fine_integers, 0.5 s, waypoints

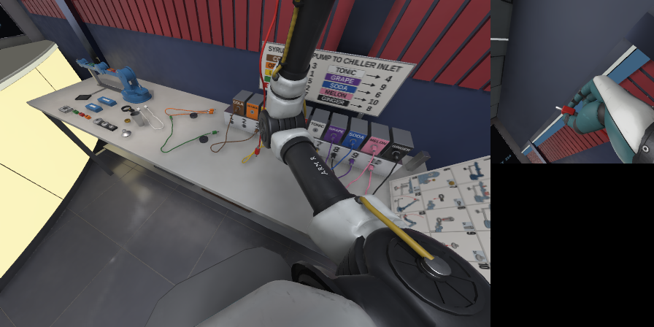R 473 -283 744, 85 48 20, 38 -84 40, 3, tips 17 35 124, 16 59 125, 7 46 62, -10 43 55, -22 42 50. Base. Head -25 48. Camera 77 -38 600, 58 -28 -76, -42 -91 1
47275,-28300,74374,-17383,-8738,-23759,293,1680,3462,12416,1567,5931,12491,680,4580,6191,-1010,4314,5514,-2186,4220,5008,0,0,0,-4365,8380

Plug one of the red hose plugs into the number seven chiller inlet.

47619,-28246,74293,-17395,-8734,-23751,0,1752,4874,11961,1770,4522,11986,677,4582,6184,-1068,4371,5537,-2211,4211,4990,-496,-282,-17,-4357,8380
